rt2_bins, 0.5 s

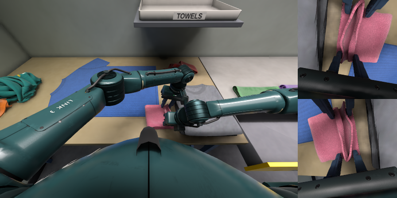R 346 -96 838, 28 25 -93, 6 -97 -24, 30. L 453 -95 838, -7 25 -97, 1 97 25, 30. Base. Head 0 50. Camera 106 0 1309, 64 0 -77, 0 -100 0

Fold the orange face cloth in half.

0 128 113 140 98 127 119 175 128 113 140 95 128 130 175 128 128 128 128 128
